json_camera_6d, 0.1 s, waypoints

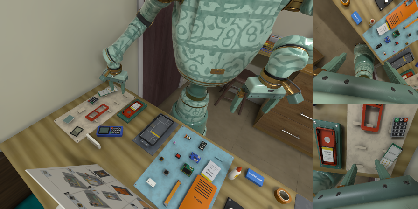R -211 -80 882, -7 69 72, -96 -24 14, 52. L 323 15 565, -7 68 73, -100 -3 -7, 110. Base. Camera 1483, 7 -69 -72
{"right": {"position": [-0.211, -0.080, 0.882], "rotation": [-0.269, 0.687, -0.675, -0.961, -0.241, 0.138], "gripper": 0.052}, "left": {"position": [0.323, 0.015, 0.565], "rotation": [0.032, 0.729, -0.684, -0.997, -0.026, -0.073], "gripper": 0.110}, "base": [0.000, 0.000, 0.000]}

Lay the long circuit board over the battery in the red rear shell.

{"right": {"position": [-0.260, -0.108, 0.906], "rotation": [-0.749, 0.444, -0.492, -0.658, -0.580, 0.480], "gripper": 0.052}, "left": {"position": [0.322, 0.016, 0.565], "rotation": [0.032, 0.728, -0.685, -0.997, -0.026, -0.073], "gripper": 0.110}, "base": [0.000, 0.000, 0.000]}
